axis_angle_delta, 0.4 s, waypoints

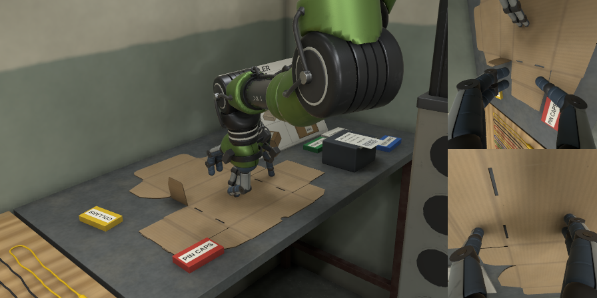R 443 -83 16, 9 1 -100, 2 100 1, 126, tips 0 -75 145, 12 74 146, -12 74 146. L 352 112 124, 61 -13 -78, -79 2 -61, 43, tips 0 31 145, 12 -29 147, -12 -29 147. Base. Camera -325 758 575, 67 -64 -38, -71 -71 -5

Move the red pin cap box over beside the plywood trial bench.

right position: -0.4 -0.1 -1.0; rotation: -0.88 -0.11 0.47 1.0; gripper: 11.8; thumb: 0.0 1.3 0.5; index: 0.0 -2.4 0.7; middle: 0.0 -0.1 0.0
left position: -3.6 4.4 -3.2; rotation: -0.26 -0.96 -0.12 4.2; gripper: 4.3; thumb: 0.0 0.0 0.0; index: 0.0 0.0 0.0; middle: 0.0 0.0 0.0
base: 0.0 0.0 0.0
